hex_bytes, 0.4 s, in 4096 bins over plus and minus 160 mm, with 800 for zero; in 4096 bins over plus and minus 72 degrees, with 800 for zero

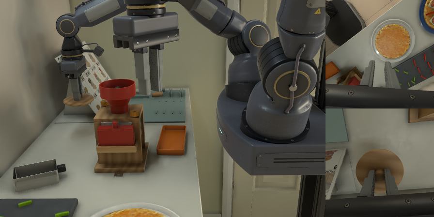R -288 322 1035, 0 100 0, -4 0 -100, 18. L -28 162 561, 0 100 0, -67 0 -74, 19. Base. Camera 1304, -1 34 94, 100 4 0

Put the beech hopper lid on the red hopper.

A09A19484800800800DE9800800800800800800D40800800800
